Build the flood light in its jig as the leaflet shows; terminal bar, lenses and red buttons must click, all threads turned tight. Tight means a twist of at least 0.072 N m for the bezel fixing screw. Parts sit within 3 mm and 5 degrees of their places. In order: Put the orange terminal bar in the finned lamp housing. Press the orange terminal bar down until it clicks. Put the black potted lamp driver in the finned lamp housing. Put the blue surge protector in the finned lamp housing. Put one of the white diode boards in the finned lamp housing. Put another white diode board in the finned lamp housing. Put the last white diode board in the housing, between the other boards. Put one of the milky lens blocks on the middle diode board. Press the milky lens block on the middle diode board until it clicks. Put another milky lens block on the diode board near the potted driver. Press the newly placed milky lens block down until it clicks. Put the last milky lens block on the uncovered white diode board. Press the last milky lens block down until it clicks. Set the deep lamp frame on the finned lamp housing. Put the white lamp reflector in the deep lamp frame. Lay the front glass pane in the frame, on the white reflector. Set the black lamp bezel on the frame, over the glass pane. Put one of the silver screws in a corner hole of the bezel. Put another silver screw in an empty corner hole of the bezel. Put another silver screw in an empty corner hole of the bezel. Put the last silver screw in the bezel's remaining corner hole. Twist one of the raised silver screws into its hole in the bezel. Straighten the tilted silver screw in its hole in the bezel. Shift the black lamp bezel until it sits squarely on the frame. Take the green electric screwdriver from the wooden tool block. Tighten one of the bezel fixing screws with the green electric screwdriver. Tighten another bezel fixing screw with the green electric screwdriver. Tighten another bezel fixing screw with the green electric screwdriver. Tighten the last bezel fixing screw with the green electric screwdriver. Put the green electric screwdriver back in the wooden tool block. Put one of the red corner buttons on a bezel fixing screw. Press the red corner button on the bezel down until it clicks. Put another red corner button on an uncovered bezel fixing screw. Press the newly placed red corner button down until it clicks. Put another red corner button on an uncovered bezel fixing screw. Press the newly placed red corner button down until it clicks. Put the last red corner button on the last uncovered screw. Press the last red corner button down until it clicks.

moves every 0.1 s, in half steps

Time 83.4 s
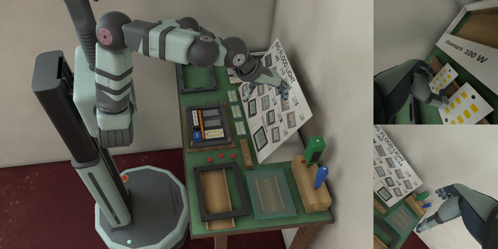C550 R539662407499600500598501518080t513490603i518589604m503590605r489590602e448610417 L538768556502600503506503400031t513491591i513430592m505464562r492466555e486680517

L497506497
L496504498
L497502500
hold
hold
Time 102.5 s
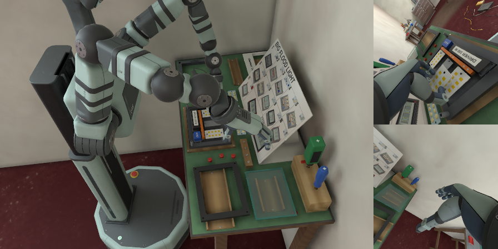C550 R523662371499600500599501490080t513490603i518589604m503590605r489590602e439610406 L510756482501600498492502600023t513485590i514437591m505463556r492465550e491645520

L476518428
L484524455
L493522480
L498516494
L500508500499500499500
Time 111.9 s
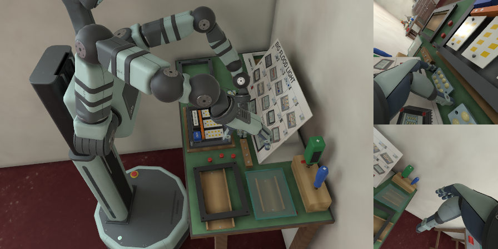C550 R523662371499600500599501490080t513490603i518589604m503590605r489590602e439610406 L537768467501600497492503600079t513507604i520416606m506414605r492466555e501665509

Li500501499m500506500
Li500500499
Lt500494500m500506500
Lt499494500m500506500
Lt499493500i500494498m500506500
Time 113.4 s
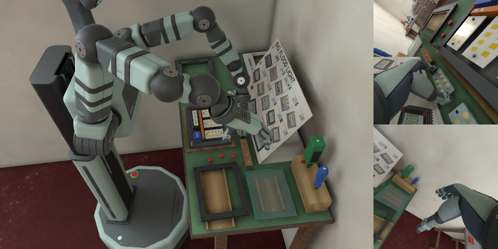C550 R523662371499600500599501490080t513490603i518589604m503590605r489590602e439610406 L537768467501600498492502600069t513502604i519418607m505423605r492466551e501665509

L497494500
L494478500501494501500
L493462501500486500500m500504499r500499499
L486454502501470499500
L479456503503452500500e478442517
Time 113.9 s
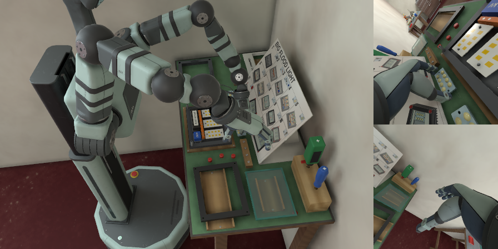C550 R523662371499600500599501490080t513490603i518589604m503590605r489590602e438610406 L536763467501600498485502599064t513498605i519418607m505425605r492465551e499657510

L471458504503438500500t500497500i501498499m500501500e474438515
L466462506501434501500t500502500i501495499m500501501r500501505
L474476504501456501500t499499500i501499499m500505501
L487492501t499498499i500499498m500505500
Lt500498500i500500499m500505500
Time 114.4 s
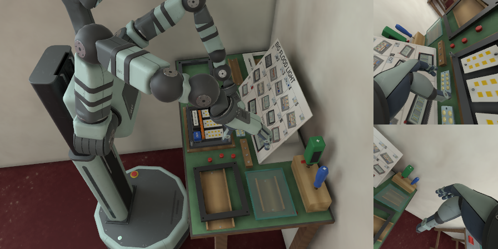C550 R523662371499600500599501490080t513490603i518589604m503590605r489590602e439610406 L530755468500600500443500582059t513495605i520418607m505430606r492466555e494646512

Lt500498500m500505500
Lt500496500i500502500m500505500
Lt500497500i500504500m500505500
Li500504500m500505500
Lt500497500i500503500m500505500
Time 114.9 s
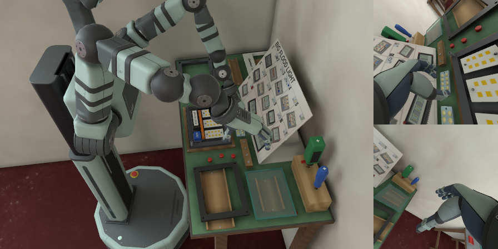C550 R523662371499600500599501490080t513490603i518589604m503590605r489590602e439610406 L530755468500600500444500583050t513491605i520421606m505436605r492466555e494646512

Li500504500m500505500
Lt500504500i500504500m500488500
L499498501t500509500i500499500m500483500
L497496500t500512500i500494500m500481500
Lt500512500i500491500m500486500
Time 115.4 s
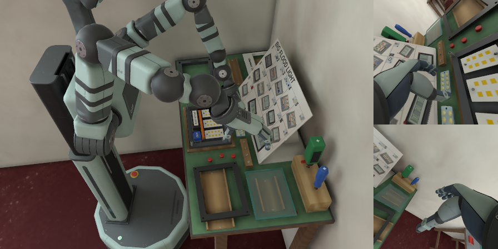C550 R523662371499600500599501490080t513490603i518589604m503590605r489590602e439610406 L530755468500600500444500583061t512497605i520423606m505424606r492466555e494646512

L497496500t500510499i500492499m500490499
hold
Li500498500
Lm500499500
hold
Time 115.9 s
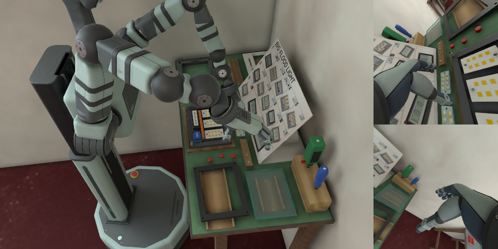C550 R523662371499600500599501490080t513490603i518589604m503590605r489590602e439610406 L530754468500600500444500583080t512507604i520414605m505415605r492466555e494645512

hold
L502500514500508500500
L505502530499518499500
L509508543499526499500
L510512550499532499500
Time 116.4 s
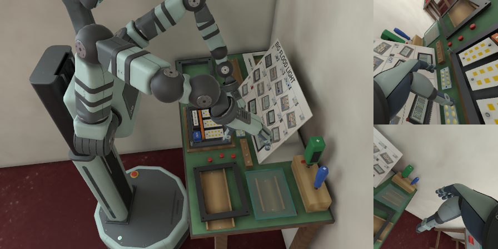C550 R523662371499600500599501490080t513490603i518589604m503590605r489590602e439610406 L531755472501600499451501587080t512507604i520415605m505414605r492466555e494647515

L511516554499536499500
L509516556499538499500
L508516551500536500500
L507516547500532500500
L506516537499526499500
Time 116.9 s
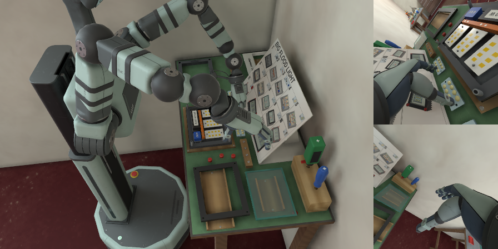C550 R523662371499600500599501490080t513490603i518589604m503590605r489590602e439610406 L534760487501600499483502599080t512507604i520415606m505414605r492466555e496655522

L504514529497518500500
L500512516500510500500
L498512504
hold
L499502499
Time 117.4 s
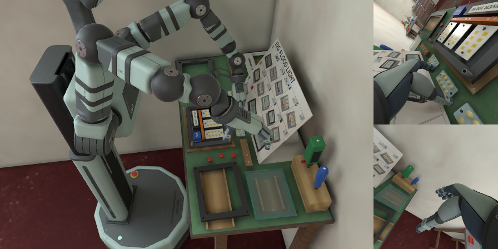C550 R523662371499600500599501490080t513490603i518589604m503590605r489590602e439610406 L535763490501600498492502600080t512507604i520415606m505414605r492466555e497660523

hold
hold
hold
L499508499
L500516497500500503500
L500518497
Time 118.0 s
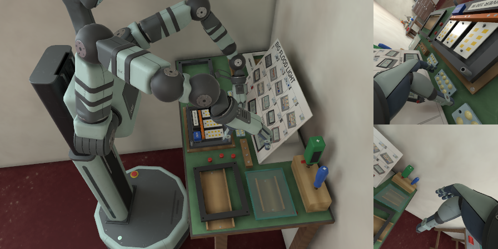C550 R523662371499600500599501490080t513490603i518589604m503590605r489590602e439610406 L535765490500600498492502600080t512507604i520415606m505414605r492466555e497662523

L499514499
L499512499
L499510499
L499508499
hold
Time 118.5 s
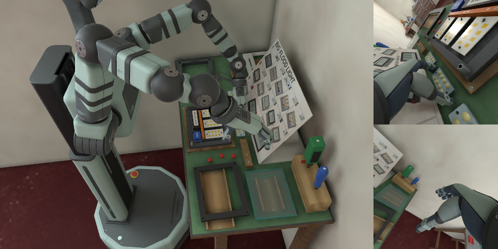C550 R523662371499600500599501490080t513490603i518589604m503590605r489590602e439610406 L535768490500600498492502600080t512507604i520415606m506415605r492466555e498665523

L497504500
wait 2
Lt500494501i500502500m500504501
Lt500493501i500504500m500506501
hold
Lt500493500i500504499m500505500
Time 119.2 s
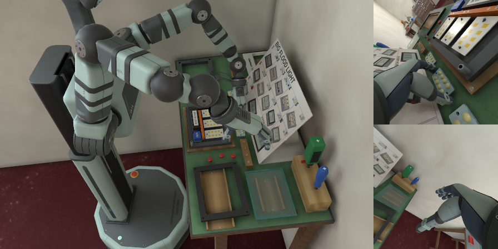C550 R523662371499600500599501490080t513490603i518589604m503590605r489590602e439610406 L535768490500600497492503600076t513505604i520418606m506416605r492466555e498665523

Li500504500m500505500
Lt500493500i500504500m500505500
Lt500492500i500506500m500506500
Lt500498500i501500500
Lm500506500
Lm500506500
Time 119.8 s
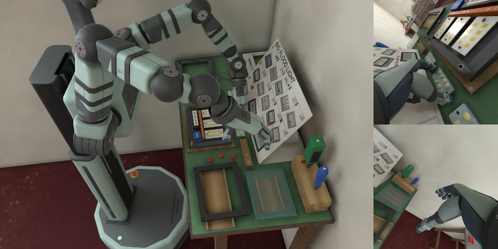C550 R523662371499600500599501490080t513490603i518589604m503590605r489590602e439610406 L535768490500600498492502600069t513502604i521421605m506421605r492466555e498665523

Li499501500
Lt500494501i499502500m500501501
Lt500492501i499503500m500502500r500500498
hold
Lr500500497
Lt500492501
hold
Lr500499498
hold
L496502501
L496496501
